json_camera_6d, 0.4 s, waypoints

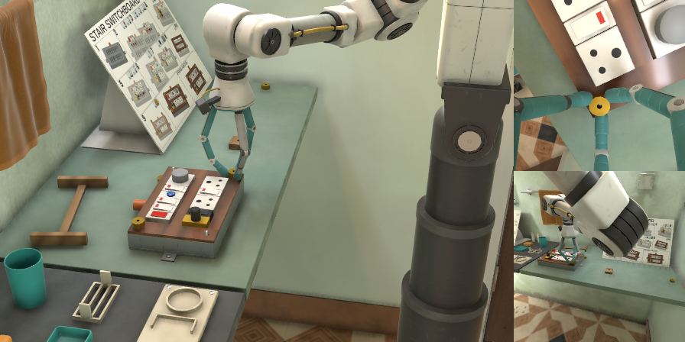R -44 1 1477, 1 87 49, -38 -45 81, 17, tips 0 -15 198, 14 5 199, -11 9 199. Base. Camera 779, -1 -87 -49
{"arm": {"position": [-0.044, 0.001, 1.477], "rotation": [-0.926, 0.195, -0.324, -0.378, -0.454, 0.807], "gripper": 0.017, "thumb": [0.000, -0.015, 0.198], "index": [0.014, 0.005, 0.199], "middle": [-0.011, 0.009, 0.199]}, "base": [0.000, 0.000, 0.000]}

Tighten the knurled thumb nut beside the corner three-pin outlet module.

{"arm": {"position": [-0.044, 0.001, 1.477], "rotation": [-0.957, 0.152, -0.247, -0.290, -0.476, 0.830], "gripper": 0.002, "thumb": [0.000, 0.000, 0.193], "index": [-0.011, 0.000, 0.190], "middle": [0.005, -0.010, 0.189]}, "base": [0.000, 0.000, 0.000]}
